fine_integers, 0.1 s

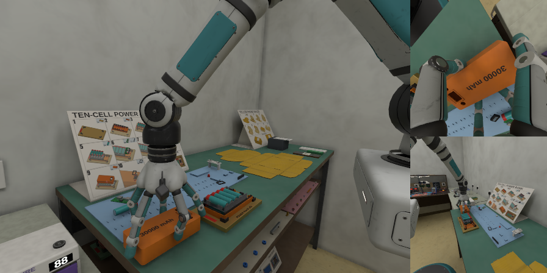R 516 227 36, -2 0 -100, 99 -16 -2, 84, tips 0 -50 146, 93 -31 143, 29 40 146, -29 40 146, -93 -31 143. Base. Camera 221 526 305, 53 -83 -16, -84 -54 3
51574,22668,3644,-23897,-20259,211,8354,0,-4972,14646,9329,-3055,14289,2917,4028,14623,-2936,4028,14618,-9331,-3060,14285,0,0,0

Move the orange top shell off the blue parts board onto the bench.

51582,22703,3032,-23864,-20306,197,6893,0,-4322,14526,9405,-3055,14264,2796,3548,14538,-2743,3579,14548,-9408,-3059,14260,0,0,-1
